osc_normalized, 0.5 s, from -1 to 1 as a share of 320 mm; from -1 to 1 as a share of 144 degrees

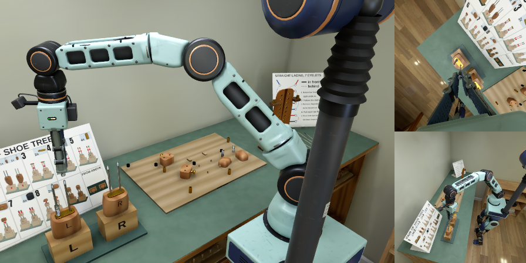R 465 433 329, 1 5 -100, 93 -38 -1, 11. Base. Camera -309 594 811, 69 -55 -47, -61 -79 3

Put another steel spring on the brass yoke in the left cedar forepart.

[-0.001, -0.001, -0.040, 0.007, -0.004, 0.000, 1.00, 0.000, 0.000, 0.000]
